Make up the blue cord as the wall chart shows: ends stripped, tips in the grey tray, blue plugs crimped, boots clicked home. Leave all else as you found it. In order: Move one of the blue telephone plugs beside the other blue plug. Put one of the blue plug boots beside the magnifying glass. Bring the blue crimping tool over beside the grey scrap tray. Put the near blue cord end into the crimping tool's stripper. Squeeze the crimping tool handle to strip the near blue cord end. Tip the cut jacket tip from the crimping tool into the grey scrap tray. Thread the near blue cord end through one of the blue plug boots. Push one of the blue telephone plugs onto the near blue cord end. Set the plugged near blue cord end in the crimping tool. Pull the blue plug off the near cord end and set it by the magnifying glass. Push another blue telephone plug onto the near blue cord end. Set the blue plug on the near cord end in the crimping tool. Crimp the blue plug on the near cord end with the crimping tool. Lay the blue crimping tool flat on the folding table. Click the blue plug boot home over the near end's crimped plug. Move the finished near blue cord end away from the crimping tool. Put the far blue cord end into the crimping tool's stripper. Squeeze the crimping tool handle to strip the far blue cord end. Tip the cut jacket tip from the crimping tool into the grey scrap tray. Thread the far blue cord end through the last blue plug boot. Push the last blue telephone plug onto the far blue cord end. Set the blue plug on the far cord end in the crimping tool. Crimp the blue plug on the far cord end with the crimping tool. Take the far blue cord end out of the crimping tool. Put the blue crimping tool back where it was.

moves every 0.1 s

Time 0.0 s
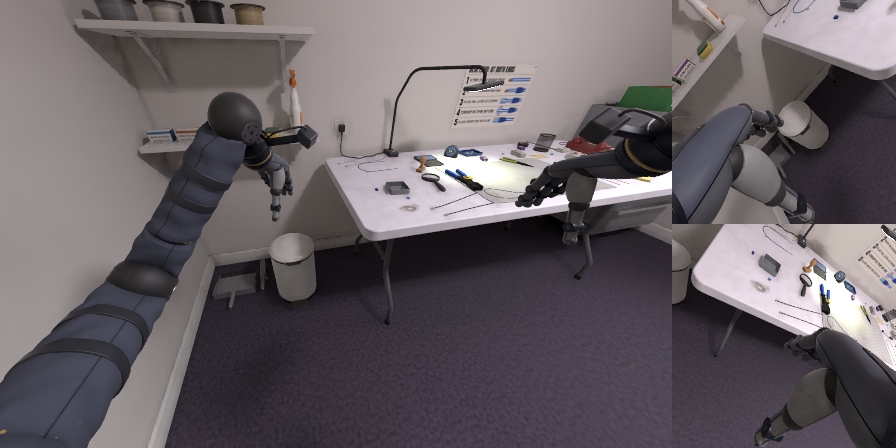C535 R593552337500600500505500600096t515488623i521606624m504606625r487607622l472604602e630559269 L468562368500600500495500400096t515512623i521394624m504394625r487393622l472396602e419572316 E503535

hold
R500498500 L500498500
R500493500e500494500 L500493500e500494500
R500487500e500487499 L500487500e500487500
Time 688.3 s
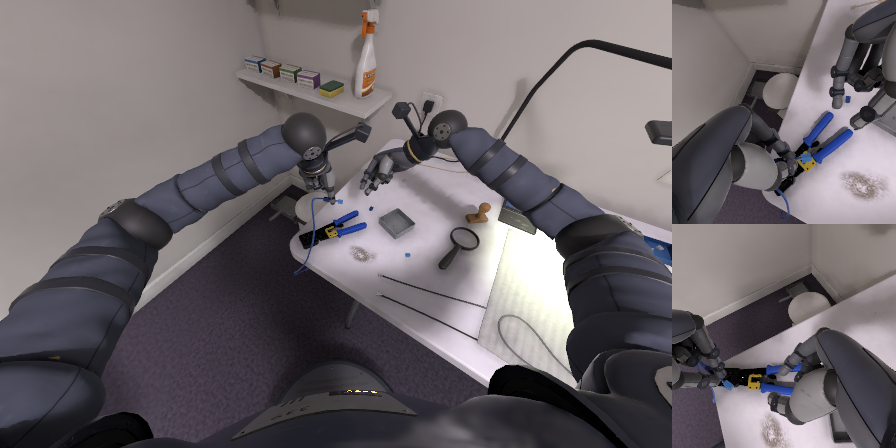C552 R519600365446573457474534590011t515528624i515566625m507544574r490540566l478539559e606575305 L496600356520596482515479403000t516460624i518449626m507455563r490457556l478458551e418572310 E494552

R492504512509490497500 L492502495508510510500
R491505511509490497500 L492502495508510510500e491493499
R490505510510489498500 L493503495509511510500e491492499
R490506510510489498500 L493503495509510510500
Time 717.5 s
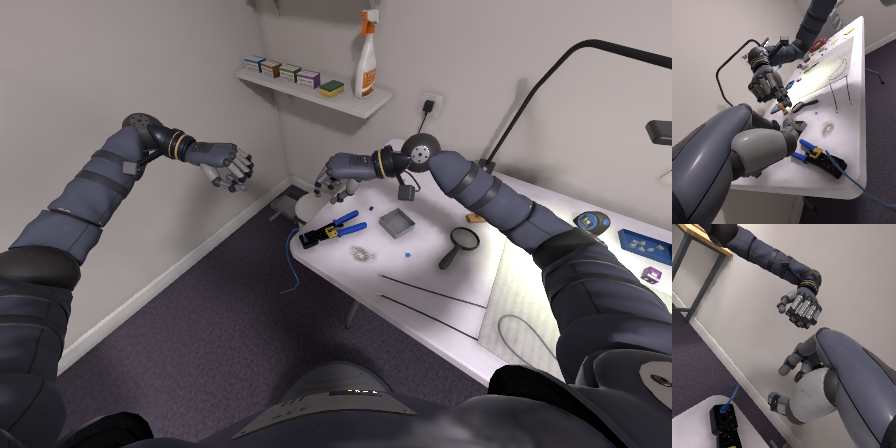C552 R494593349453588506412453511011t515528624i515566625m507544574r490540566l478539559e601584305 L445592355546589494412546510000t539429601i520458569m505460574r489463576l474462577e387576289 E494552

Lt492507502l506510468
Lt498504501i500500497m500500493l502499488
L500500500500501500500t499503502m500499495r500499495l500499496
Rt508504501i500505501m499500502 Lt499502501
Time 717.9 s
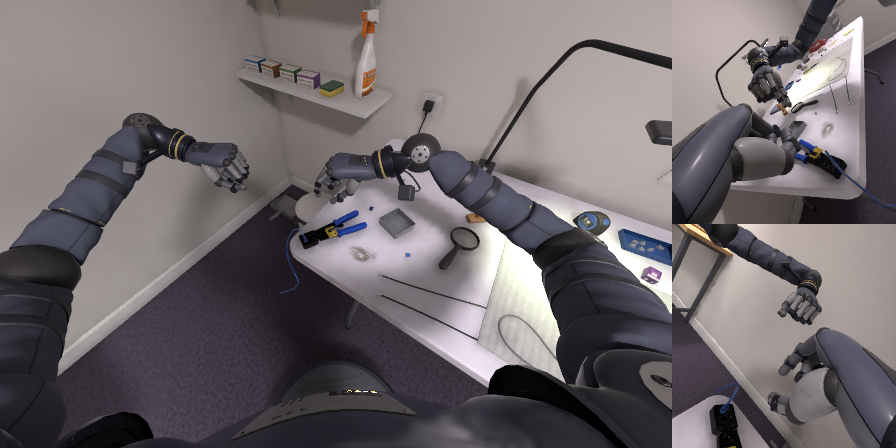C552 R494593349453588506412453511011t516528624i515566625m507543575r490540566l478539559e601584305 L445592355546589494412546511000t535434602i520458564m505460564r490463560l478463555e388576290 E494552

Rt532519495i500526500m499504522r500497508l500500502
Rt547537482i505557488m497540549r497515541l499502521 Lt500500499
Rt540551466i506561478m494591535r493563552l490531544
Rt512554457i509542477m497602498r493596524l484569533
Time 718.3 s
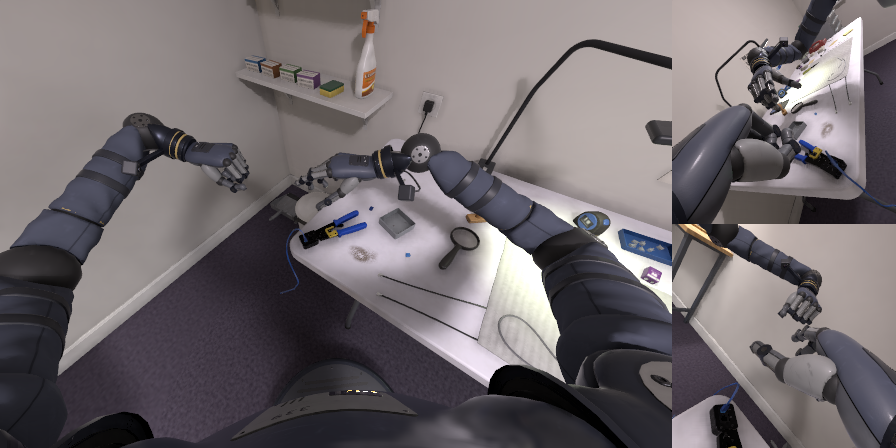C552 R494593349453588506412453511032t569573599i520629611m501611626r485579620l475555598e601584305 L445592355546589494412546511000t535435602i520458564m506460564r490462559l478463555e388576290 E494552

Rt492540466i507518486m503566477r496580492l482578501
Rt494518483i505506494m504518488l488550482 Lt499500500
Rt495505497i502490508m502501499
Rt500493508i498449519m500466520r501487508l499501498
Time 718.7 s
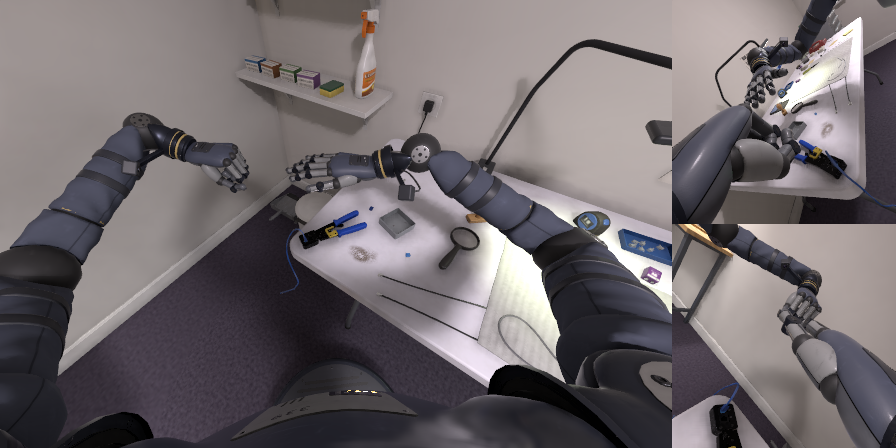C552 R494593349453588506412453511023t561600576i526631608m504648608r483637604l459621587e601584305 L445592355546589494412546511000t535435602i520458564m506460564r490462559l478463555e388576290 E494552

Rt494482518i495412495m500413510r503439516l504468517
Rt484472522i495423455m501398466r506405484l515428505
Rt474473517i498461446m502434439r506424444l518424468
Rt481484509r503467443l510455452
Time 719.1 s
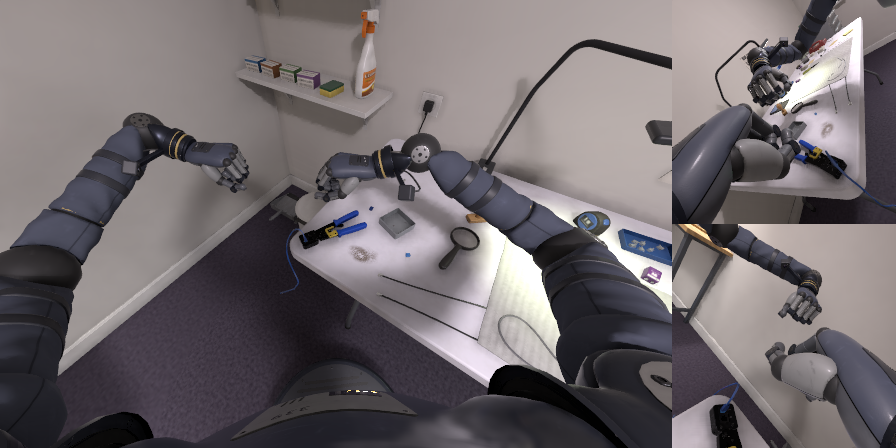C552 R494593349453588506412453511000t539571601i521542569m505540574r490537575l474538577e601584305 L445592355546589494412546511000t535435602i520458564m506460564r490462559l478463555e388576290 E494552

Rt492492502l505491467
Rt498496500i500500497m500500495r500501492l503501488
Rt499498500l501501496
B500500503
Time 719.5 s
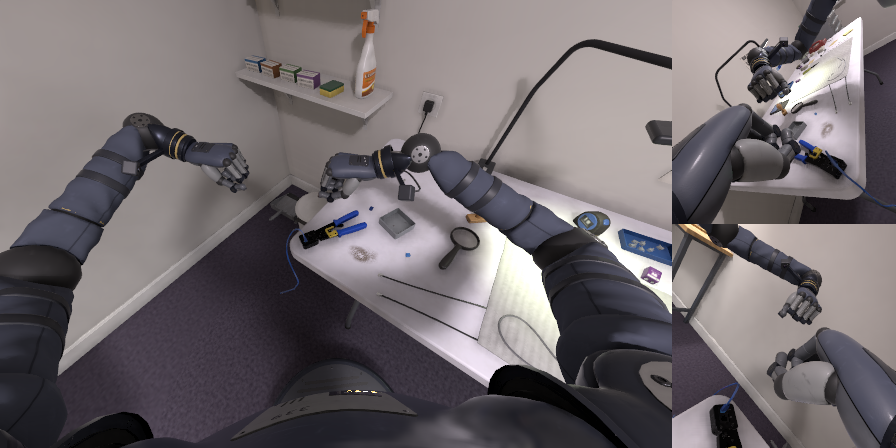C552 R494593349453588506412453511000t535566602i521542564m506540564r490538559l478538555e601584305 L445592355546589494412546511000t535435602i520458564m506460564r490462559l478463555e388576290 E494552

Rl500500499 B500500511
B500500523
B500500534
R498500500 L498500499 B500500543
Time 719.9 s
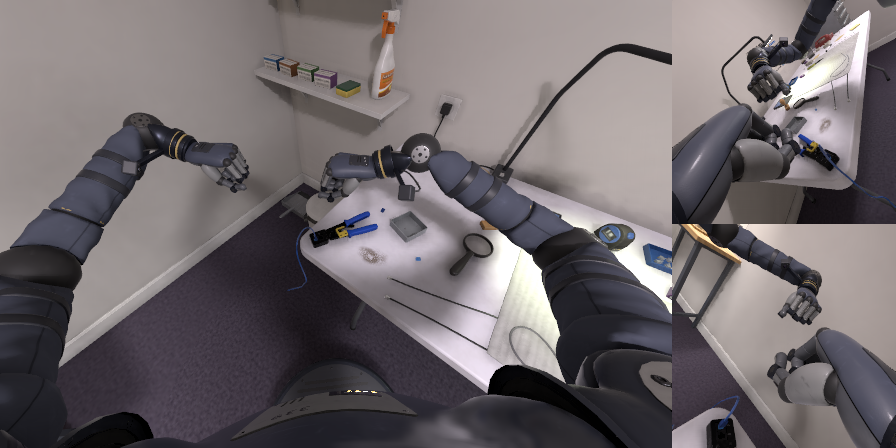C552 R494593349453588506412453511000t535565602i521542564m506540564r490538559l478537555e603584303 L445592355546589494412546511000t535435602i520458564m506460564r490462559l478463555e389576291 E494552

B500500551
R499499499 L499500499500499500500 B500500559
R499499499 B500500566
B500500571
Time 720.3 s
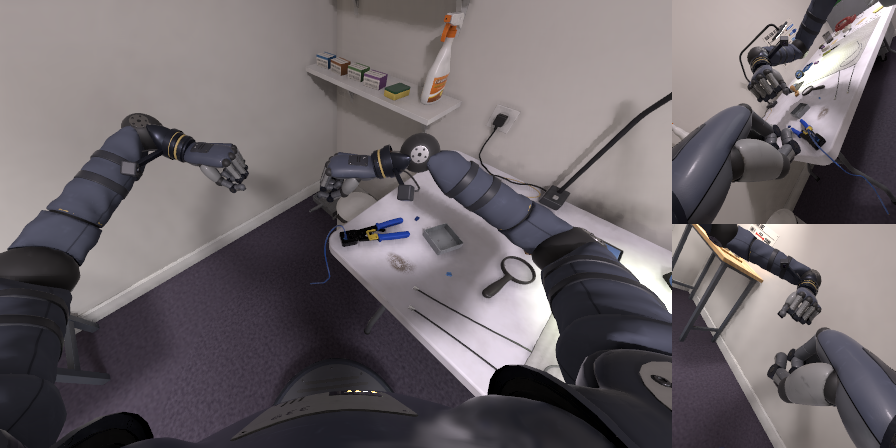C552 R494593349453588506412453511000t535565602i521542564m506540564r490538559l478537555e603584302 L444592355546589494412546510000t535435602i520458564m506460564r490462559l478463555e389576292 E494552

R499500500 B500500575
B500500578
R500500500500499500500 L499499499 B500500579
B500500579
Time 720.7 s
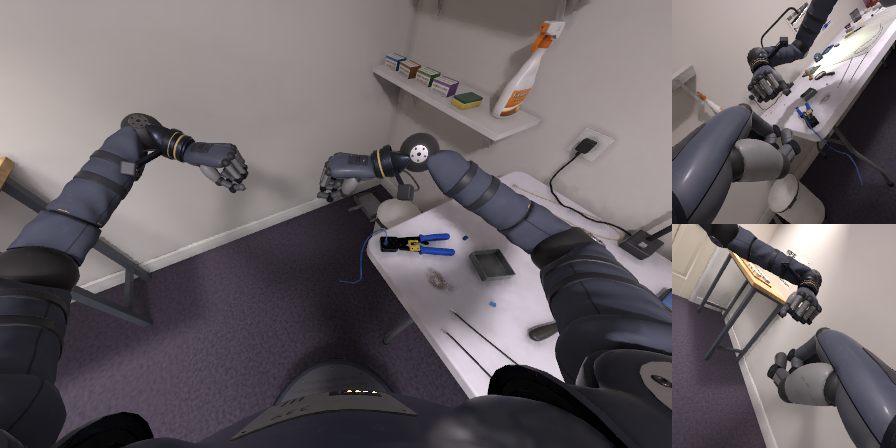C552 R494593350453588505412453510000t535565602i521542564m506540564r490538559l478537555e603584302 L444592355546589494412546510000t535435602i520458564m506460564r490462559l478463555e389576292 E494552

B500500578
L501500500 B500500574
B500500569
B500500564
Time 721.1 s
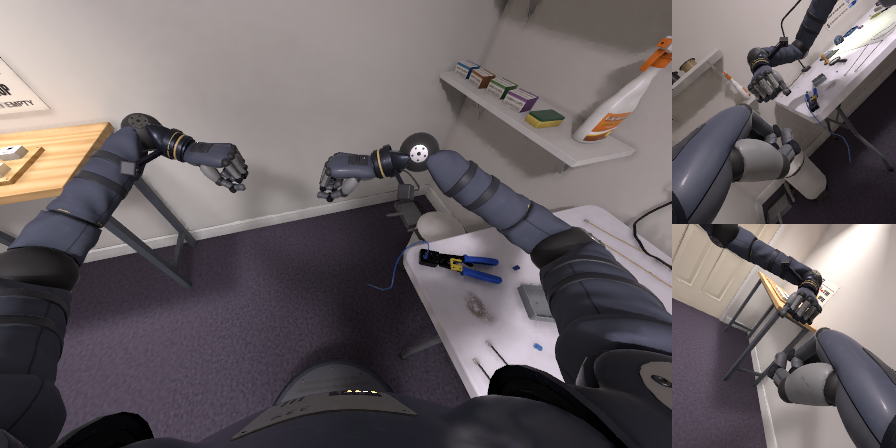C552 R494593350453588505412453510000t535565602i521542564m506540564r490538559l478537555e603584303 L444592355546589494412546510000t535435602i520458564m506460564r490462559l478463555e389576292 E494552

B500500557
B500500548
L501500500 B500500539
R502500499 B500500530
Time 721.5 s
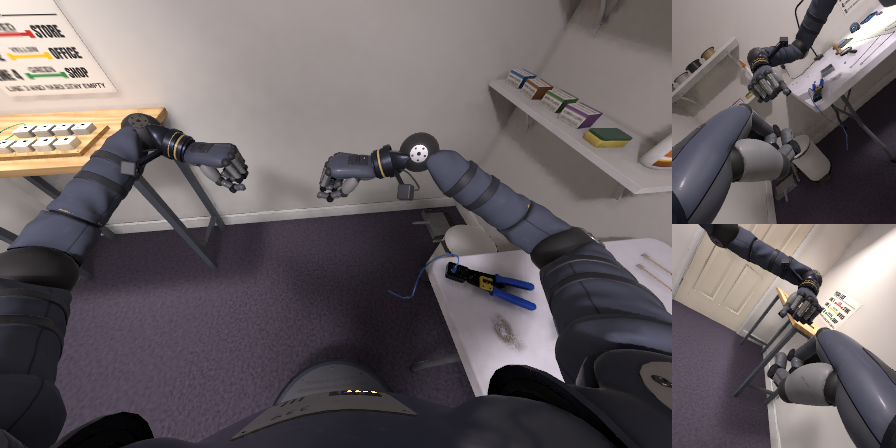C552 R494593350454588505412453510000t535565602i521542564m506540564r490538559l478537555e601584306 L444592355546589494412547510000t535435602i520458564m506460564r490462559l478463555e387576289 E494552

B500500519
R501499500500501500500 L502500500 B500500509
R501499500 L502499501500501500500 B504500502
R501500500 B513500499
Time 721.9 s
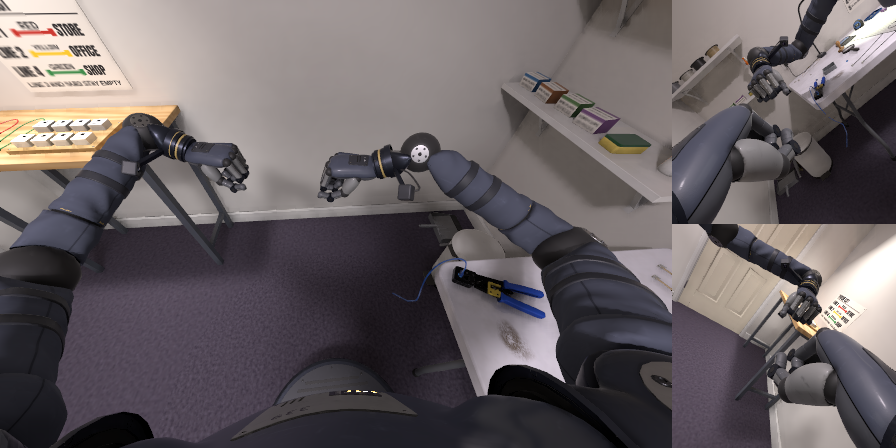C552 R494592350454588506412453511000t535565602i521542564m506540564r490538559l478537555e601584306 L445592356546589494412546511000t535435602i520458564m506460564r490462559l478463555e388576290 E494552

B523500499
B533500500
L499502502 B543500500
B551500500
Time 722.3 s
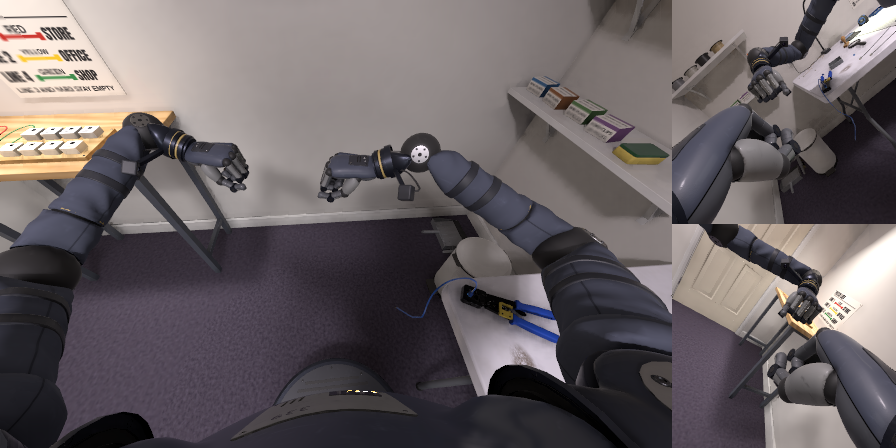C552 R494593350454588506412453511000t535565602i521542564m506540564r490538559l478537555e602584303 L445592356546589494412546511000t535435602i520458564m506460564r490462559l478463555e388576287 E494552

B557500501
B562500501
B565500501
B567500501
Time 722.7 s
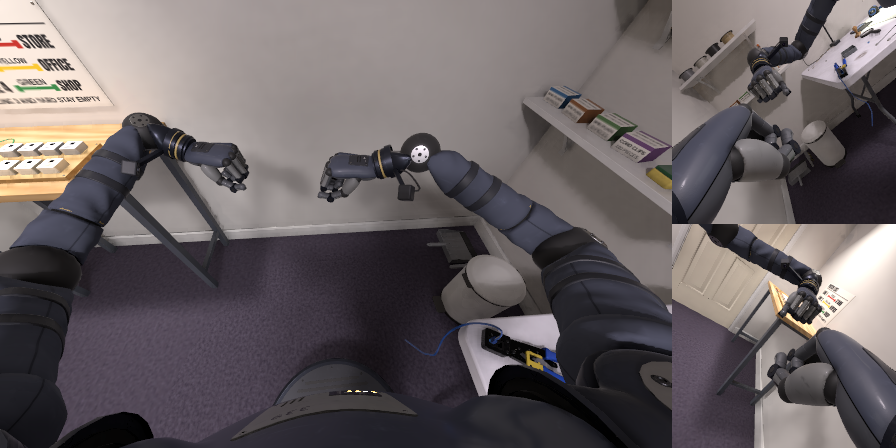C552 R494593349454588505412453511000t535565602i521542564m506540564r490538559l478537555e602584302 L445592355546589494412546511000t535435602i520458564m506460564r490462559l478463555e388576286 E494552

B567500501
B565500501
B561500501
B556500500
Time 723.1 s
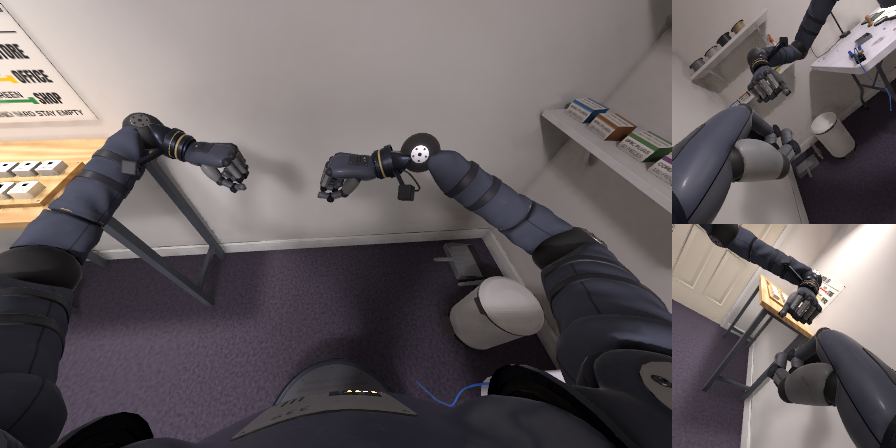C552 R494593349454588505412453511000t535565602i521542564m506540564r490538559l478537555e602584302 L445592355546589494412547511000t535435602i520458564m506460564r490462559l478463555e388576286 E494552

B549500500
B541500500
B532500500
B522500500
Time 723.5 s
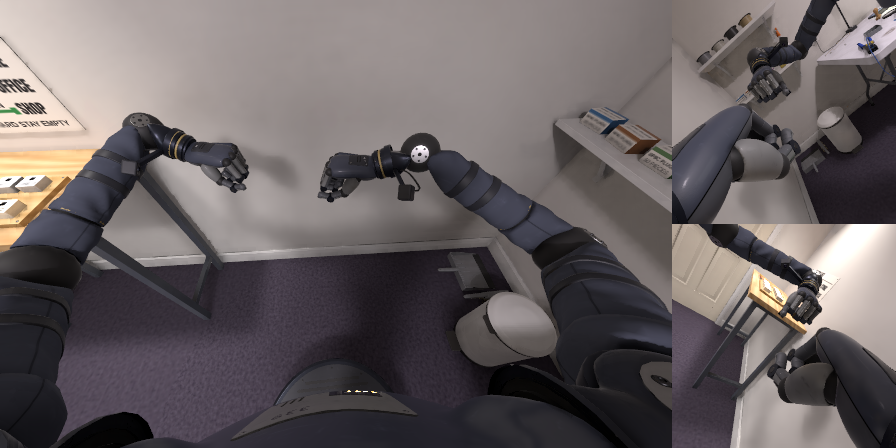C552 R494593349454588505412453511000t535565602i521542564m506540564r490538559l478537555e601584303 L445592355546589494412547511000t535435602i520458564m506460564r490462559l478463555e388576288 E494552

B511500501
B502500499
B499500494
B499500488
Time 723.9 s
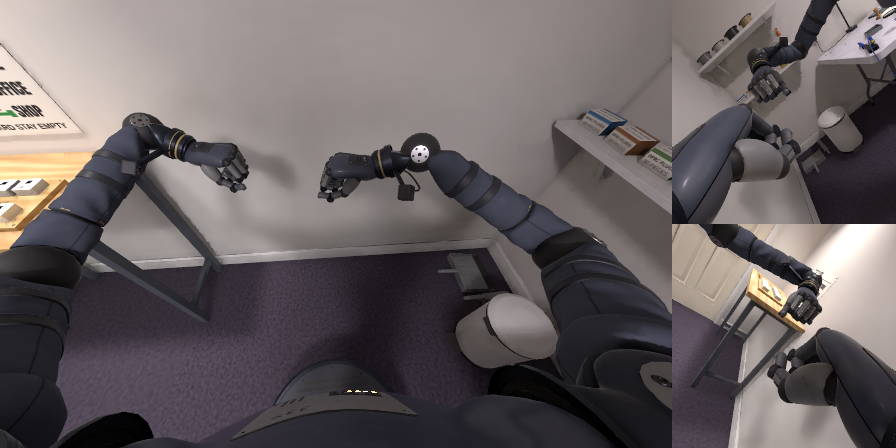C552 R494592350454588506412453511000t535565602i521542564m506540564r490538559l478537555e601584306 L445592356546589494412547511000t535435602i520458564m506460564r490462559l478463555e388576290 E494552

B500500481
B500500476
R502500500 L502500501 B500500470
B500500465
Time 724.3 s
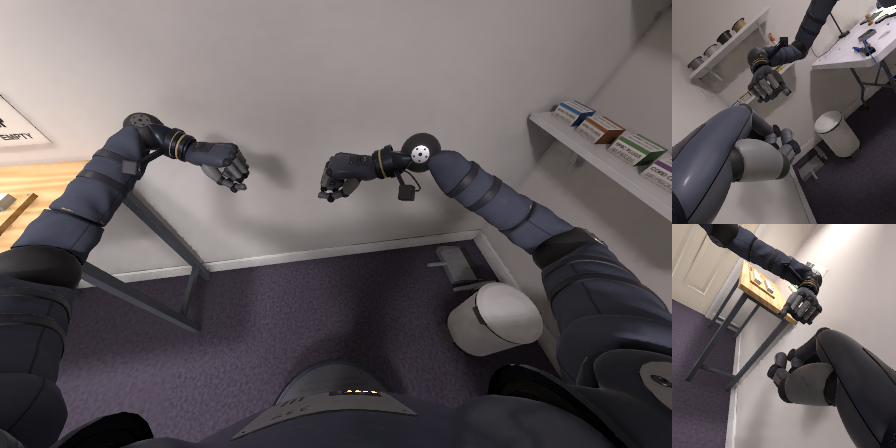C552 R495593349454588505412453511000t535565602i521542564m506540564r490538559l478537555e600584306 L445592356546588494412547511000t535435602i520458564m506460564r490462559l478463555e387576288 E494552

B500500459
B500500455
B500500450
B500500445
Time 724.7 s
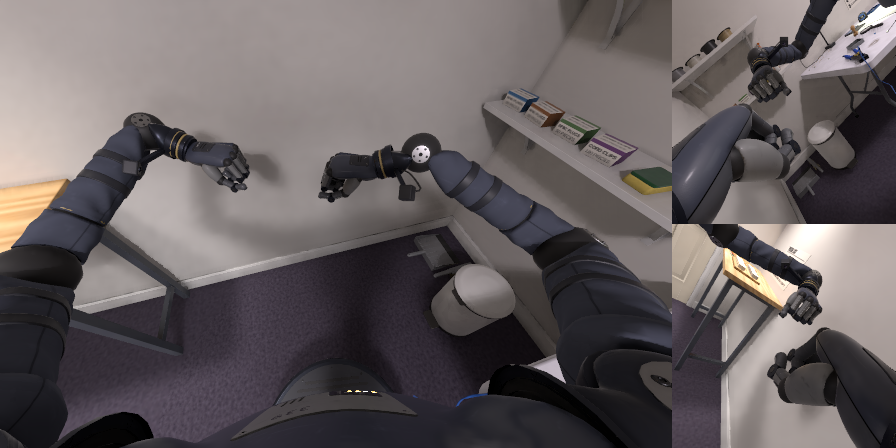C552 R495593349454588505412453511000t535565602i521542564m506540564r490538559l478537555e600584307 L445592356546589494412547511000t535435602i520458564m506460564r490462559l478463555e387576287 E494552

B500500441
R501500500 B500500437
L501500500 B500500433
B500500429
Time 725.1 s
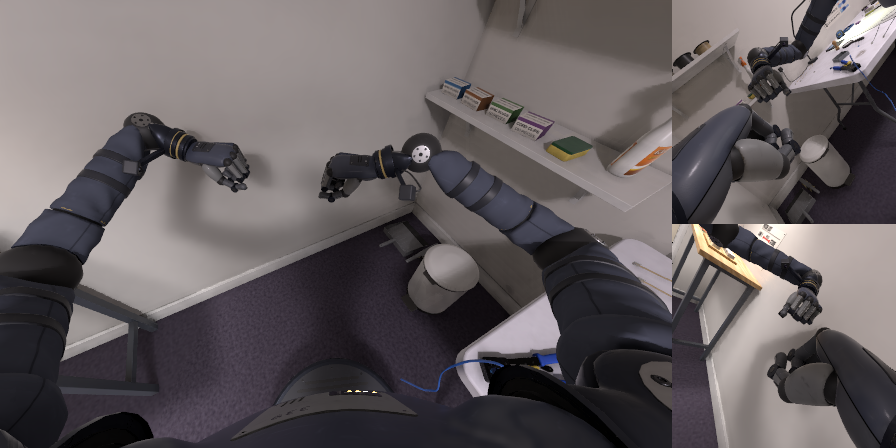C552 R495593349454588505412453511000t535565602i521542564m506540564r490538559l478537555e599584308 L445592356546589494412547511000t535435602i520458564m506460564r490462559l478463555e386576287 E494552

B500500426
B500500423
B500500421
B500500419
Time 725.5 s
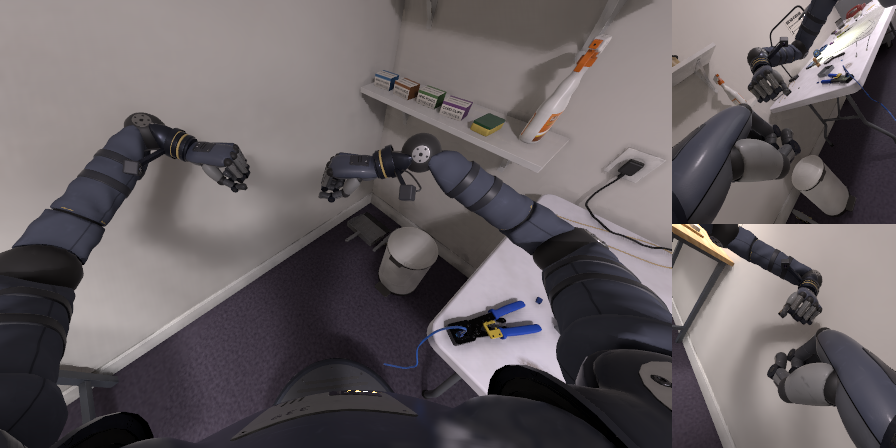C552 R495593349454588505412453511000t535565602i521542564m506540564r490538559l478537555e599584308 L445592356546589494412547511000t535435602i520458564m506460564r490462559l478463555e386576286 E494552

B500500417
R501499500 B500500416
B500500415
B500500414
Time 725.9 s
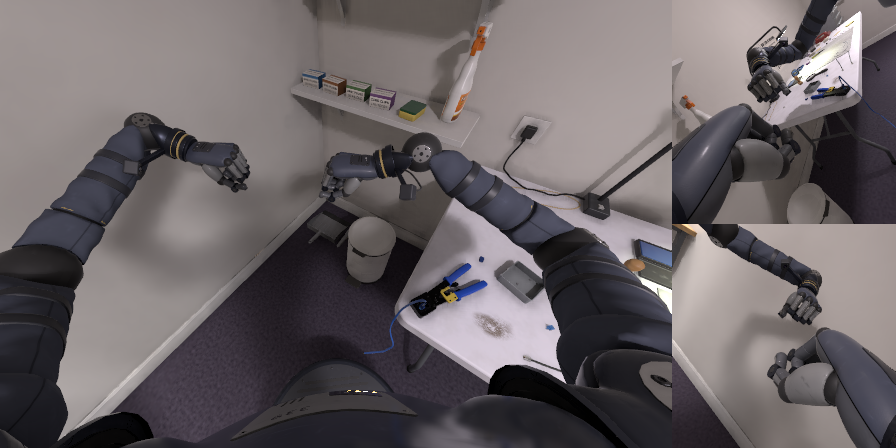C552 R495593350454588505412453511000t535565602i521542564m506540564r490538559l478537555e599584308 L445592356546589494412547511000t535435602i520458564m506460564r490462559l478463555e386576286 E494552

R500500499 B500500414
B500500415
B500500416
B500500417
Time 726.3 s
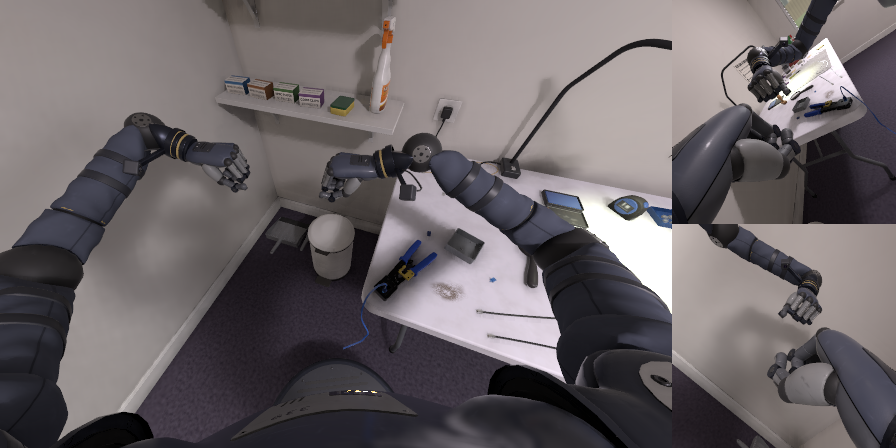C552 R495593349454588505412453511000t535565602i521542564m506540564r490538559l478537555e599584308 L445592356546589494412546511000t535435602i520458564m506460564r490462559l478463555e386576286 E494552

B500500418
B500500420
B500500423
B500500426
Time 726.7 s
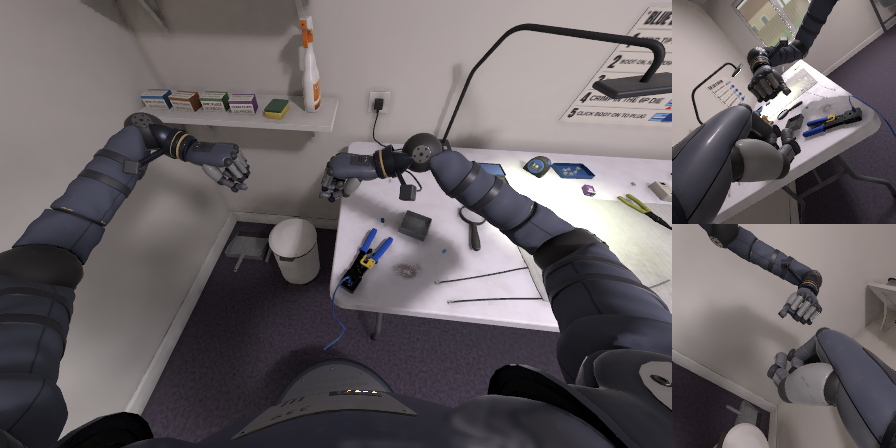C552 R495593349454588505412453511000t535565602i521542564m506540564r490538559l478537555e599584308 L445592356546589494412546511000t535435602i520458564m506460564r490462559l478463555e386576287 E494552

B500500430
B500500433
B500500437
B500500440
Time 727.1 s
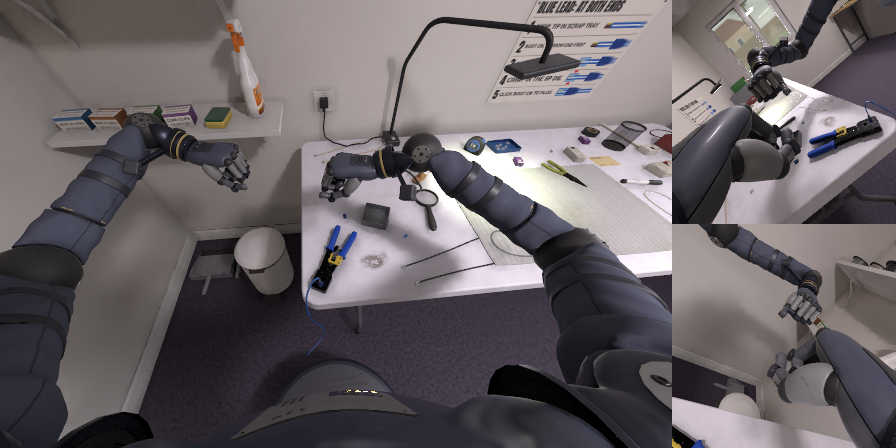C552 R495593349454588505412453511000t535565602i521542564m506540564r490538559l478537555e600584307 L445592356546589494412546511000t535435602i520458564m506460564r490462559l478463555e386576287 E494552

R499500500 B500500445
B500500450
B500500455
L499500499 B500500460
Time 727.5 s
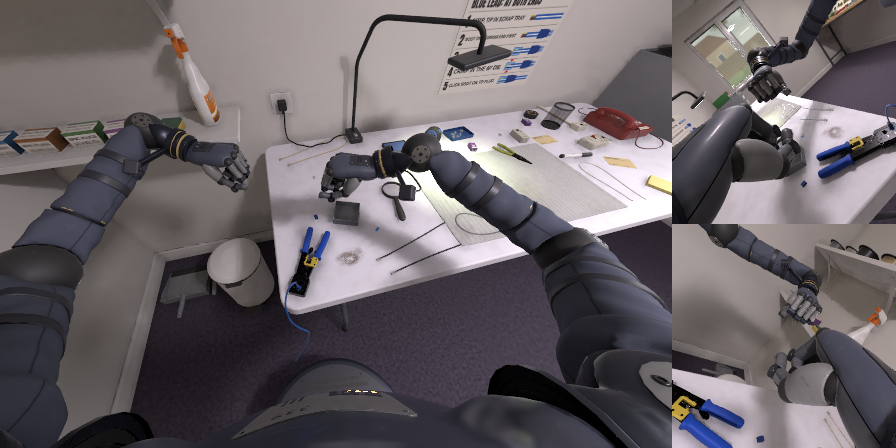C552 R495593350454588505412453511000t535565602i521542564m506540564r490538559l478537555e600584306 L445592356546589494412546511000t535435602i520458564m506460564r490462559l478463555e387576288 E494552

B500500466
B500500471
R499499499 B500500476
L499500500 B500500482
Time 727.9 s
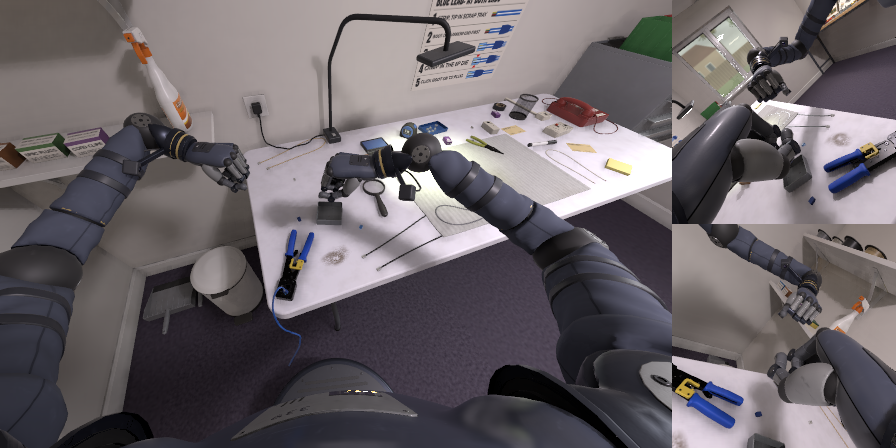C552 R494593349454588505412453511000t535565602i521542564m506540564r490538559l478537555e601584306 L445592355546589494412546511000t535435602i520458564m506460564r490462559l478463555e387576289 E494552

R499500500 B500500489
B500500494
R499500500 L499499499
hold
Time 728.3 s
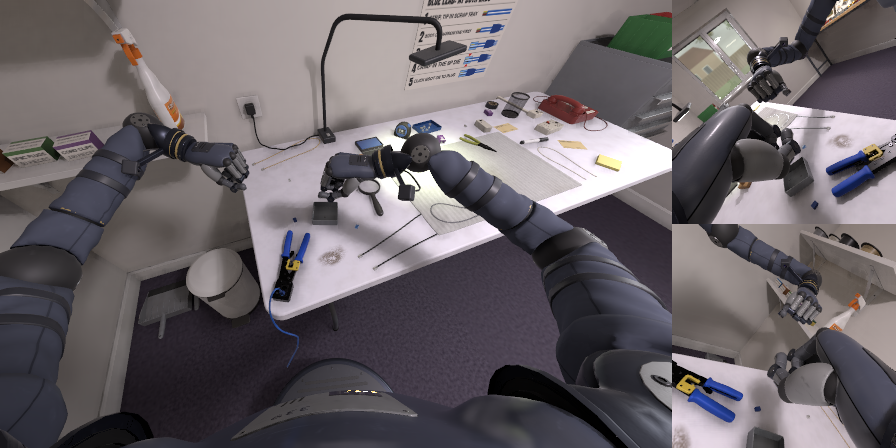C552 R494593349454588505412453511000t535565602i521542564m506540564r490538559l478537555e601584305 L445592355546589494412546511000t535435602i520458564m506460564r490462559l478463555e388576290 E494552

L500500500
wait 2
Lt500500501
Lt506514510
Lt507516511
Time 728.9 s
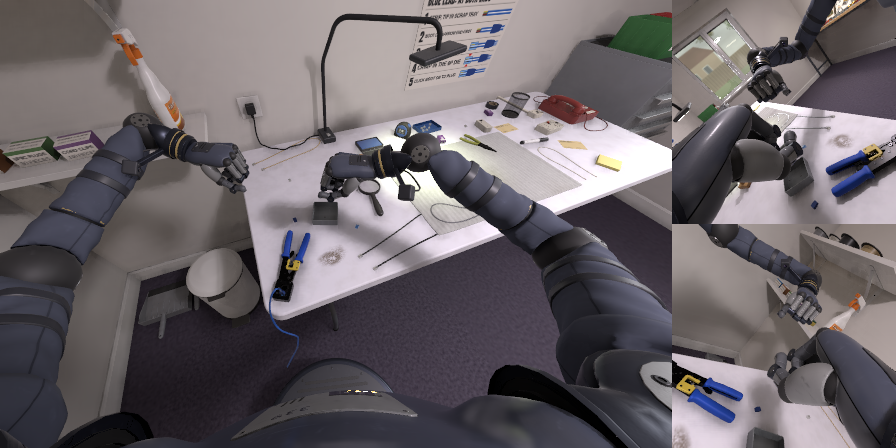C552 R494593350454588505412453511000t535565602i521542564m506540564r490538559l478537555e601584305 L445592356546589494412546511000t538442608i520458564m506460564r490462559l478463555e388576290 E494552

Lt508517509
Lt508518507
Lt508518506
Lt507516504
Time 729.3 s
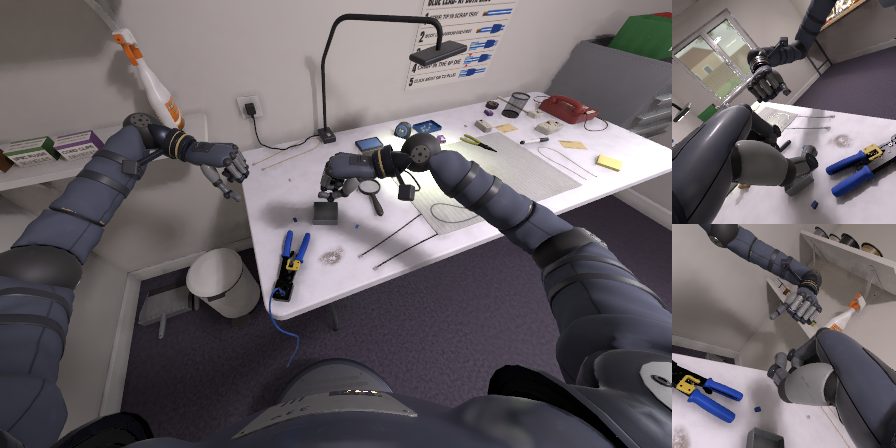C552 R494593350454588505412453511000t535565602i521542564m506540564r490538559l478537555e601584305 L445592356546589494412546511000t548465618i520458564m506460564r490462559l478463555e388576290 E494552

Lt507513501
Lt506510500
Lt505508499
Lt505507498
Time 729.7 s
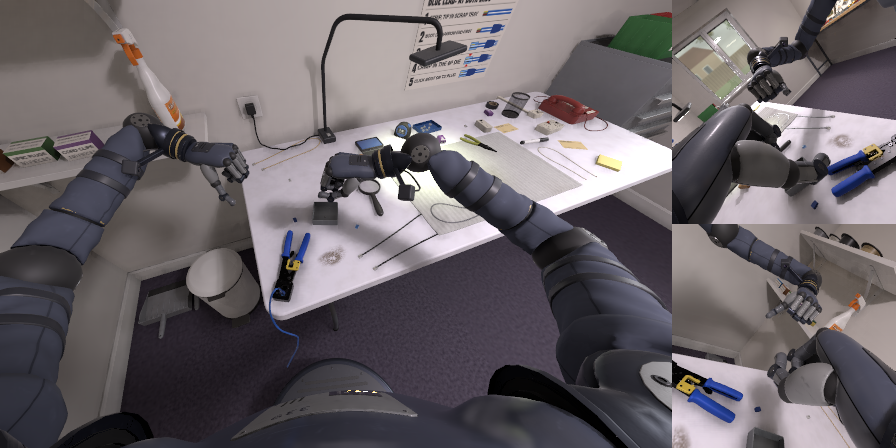C552 R494593350454588505412453511000t535565602i521542564m506540564r490538559l478537555e601584305 L445592356546589494412546511003t556477618i520458564m506460564r490462559l478463555e388576290 E494552

Lt505507498
Lt505507498
Rt504493507 Lt505507498
Rt506486509 Lt505507497
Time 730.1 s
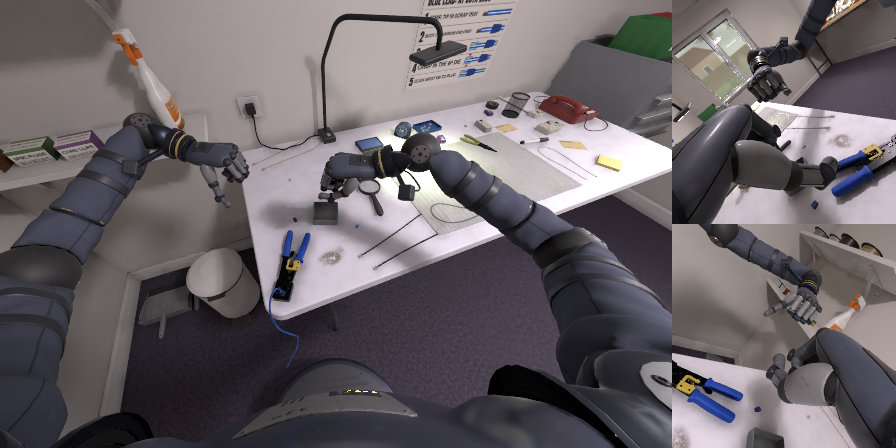C552 R494593350454588505412453511000t537561606i521542564m506540564r490538559l478537555e601584305 L445592356546589494412546511012t562486615i520458564m506460564r490462559l478463555e388576290 E494552

Rt507486509 Lt505507497
Rt507485508 Lt505506497
Rt507484506 Lt505503497
Rt506485505 Lt505501497
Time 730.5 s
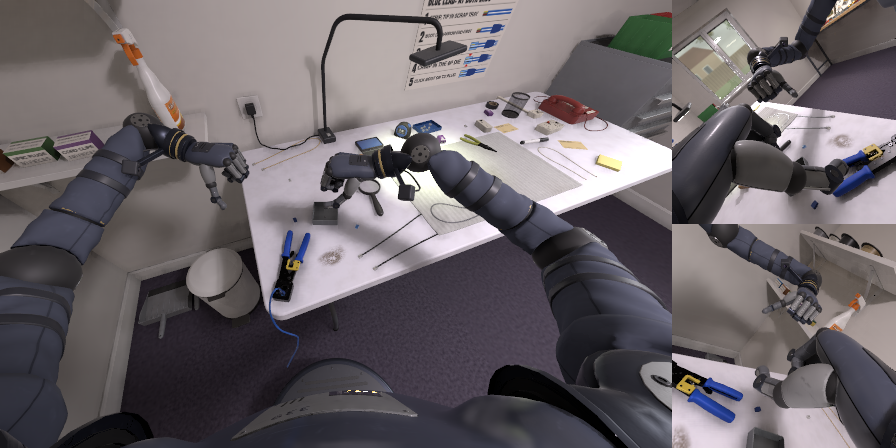C552 R494593350454588505412453511000t546541616i521542564m506540564r490538559l478537555e601584305 L445592356546589494412546511018t569492611i520458564m506460564r490462559l478463555e388576290 E494552

Rt506487503 Lt505500497
Rt505489501 Lt505499497
Rt505491500 Lt505499497
Rt504493499 Lt505499497
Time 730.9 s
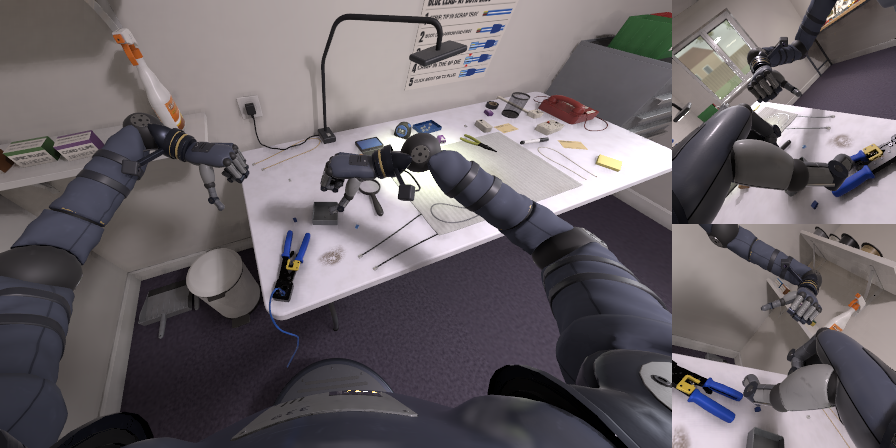C552 R494593350454588505412453511000t553528618i521542564m506540564r490538559l478537555e601584305 L445592356546589494412546511017t576491607i520458564m506460564r490462559l478463555e388576290 E494552

Rt504494499 Lt504499497
Rt504494499 Lt504499497
Rt504494499 Lt504499497
R500501500t504494499 L500501500t504498497
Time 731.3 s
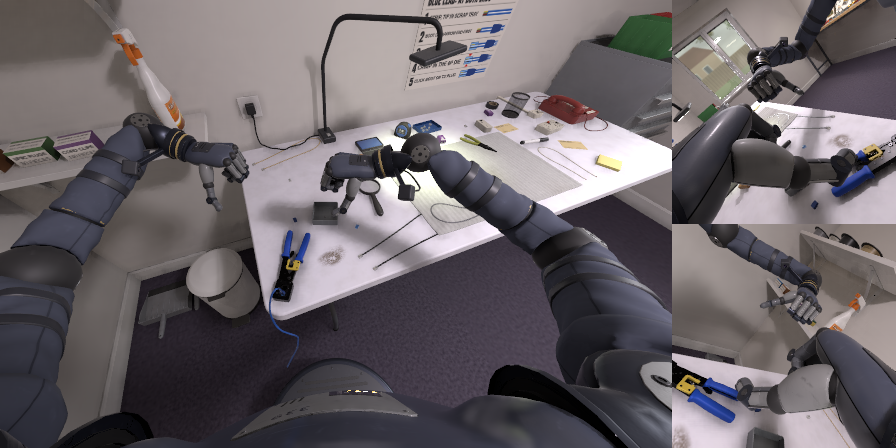C552 R494593350454588505412453511005t558521617i521542564m506540564r490538559l478537555e601584305 L445592356546589494412546511016t581489603i520458564m506460564r490462559l478463555e388576290 E494552

R498508500t504494498 L502508499t504498497
R495516501t504494498 L505516499t504498497
R494520501t504494498 L506520499t504498497
R495520501t504494498 L506521500500499500500t504498497
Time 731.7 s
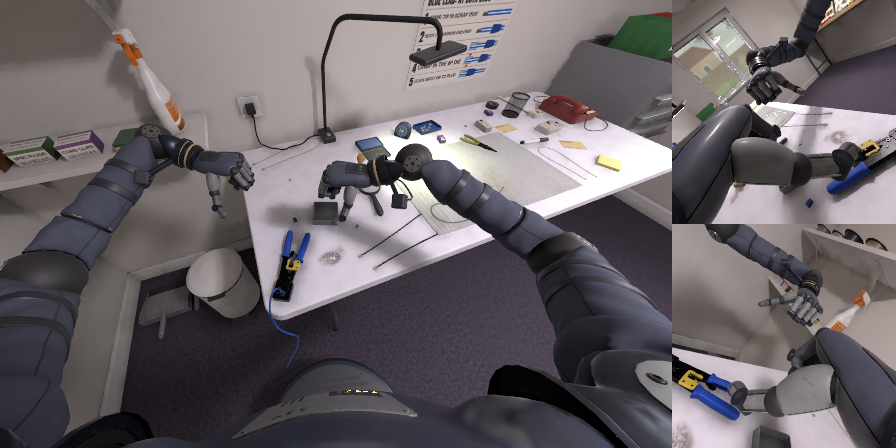C552 R492600350454588505412453511012t563513614i521542564m506540564r490538559l478537555e600587304 L447599355546588494412547511013t586487599i520458564m506460564r490462559l478463555e389579289 E494552

R495520501500499500500t504495498 L506521499t504498497
R495520501t504496498 L505519499t504498497
R494520501t504498498 L505519499t504499496
R495519501t504499498 L506520499500499500500t504500496
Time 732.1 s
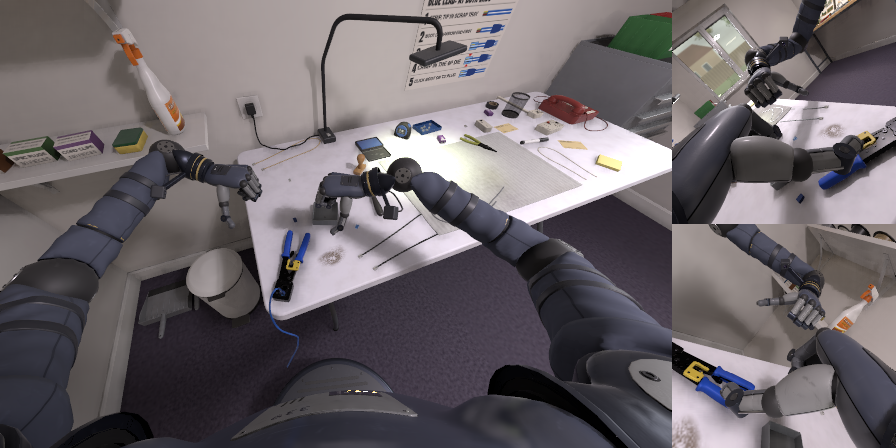C552 R490608350454588505412453510016t568509612i521542564m506540564r490538559l478537555e597591304 L449608355546588494412547510011t592485595i520458564m506460564r490462559l478463555e390583288 E494552

R495519501t504499498 L506521499t504500496
R494519500t504499498 L506520499t504499496
R494520500t504499498 L505520499t504499496e502505498
R495520501501499500500t504499498 L505520500t504499496
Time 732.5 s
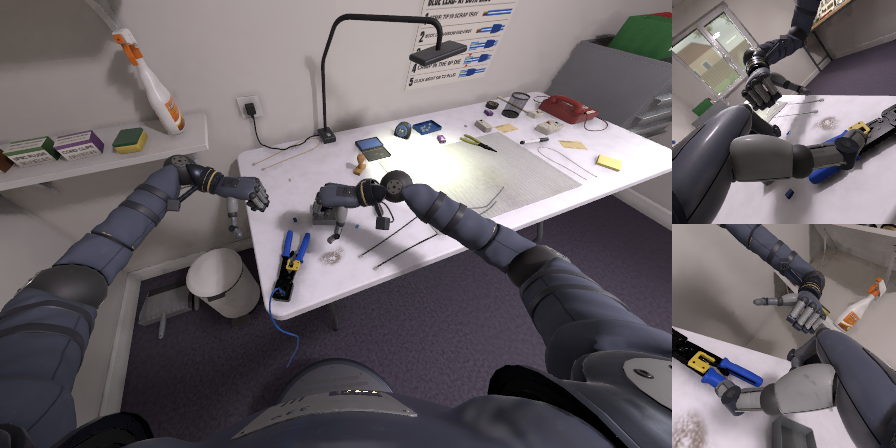C552 R488617351454588505412453510018t573508609i521542564m506540564r490538559l478537555e595595302 L452617355546589495412547509010t597484589i520458564m506460564r490462559l478463555e391586287 E494552

R495520501t504499497 L505519500501499500500t504499496
R495519501t504499497 L506520499t504499496
R495519501t504499497 L506520499500499499500t504499496
R495518501t504500498 L506518499t504500495
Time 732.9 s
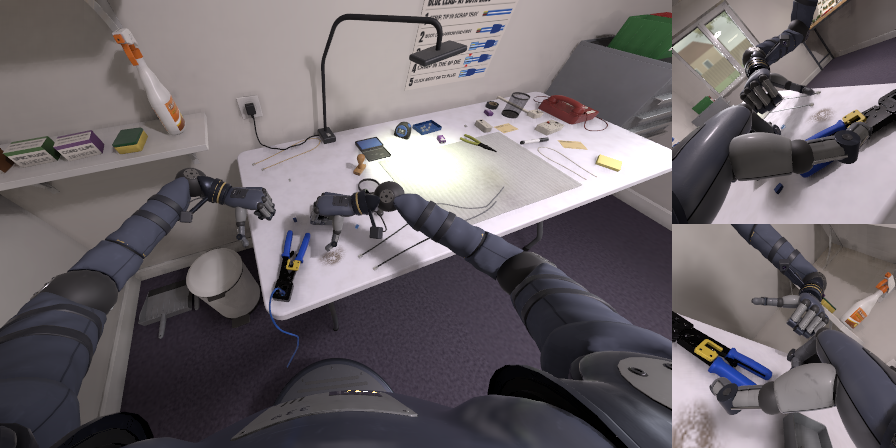C552 R485625351453588505412453509018t579507605i521542564m506540564r490538559l478537555e592599301 L454625354547588495412547508009t602483584i520458564m506460564r490462559l478463555e394590287 E494552

R497511501t504501498 L503511499t504500495
Rt504501497 Lt504501495
R500500499t504500497 Lt504500495
Rt504499497 L500500500t504500495
